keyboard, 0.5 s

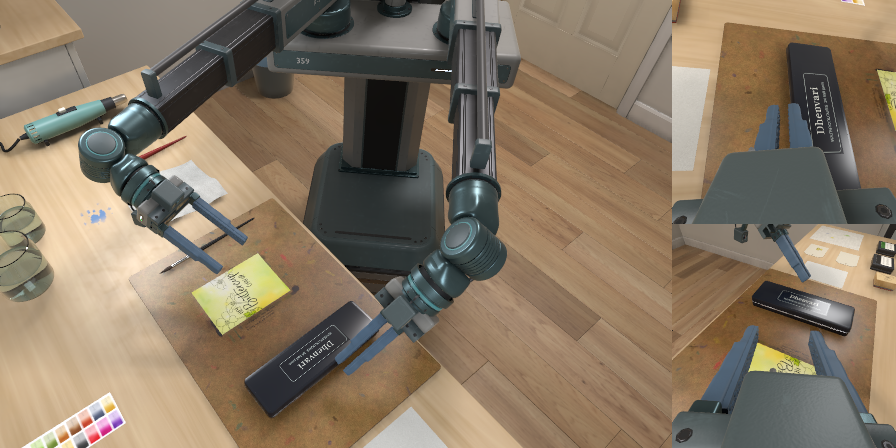R -163 620 467, 79 41 -45, -49 0 -87, 52. L 22 678 316, -67 65 -35, -63 -25 74, 9. Camera 735, 0 76 64, 100 -1 0

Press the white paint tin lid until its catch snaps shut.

R> d1 s1 z28 L> a22 f11 w25 k9 l10
